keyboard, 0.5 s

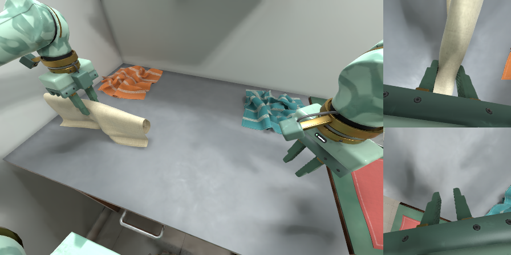R 222 295 146, 0 100 -1, -37 1 93, 24. L -303 305 338, -2 100 -4, 32 4 95, 32. Base. Head 18 50. Camera 1189, 0 77 64, 100 0 0

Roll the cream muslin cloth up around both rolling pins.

L> a14 f21 s25 k6 j2 x6
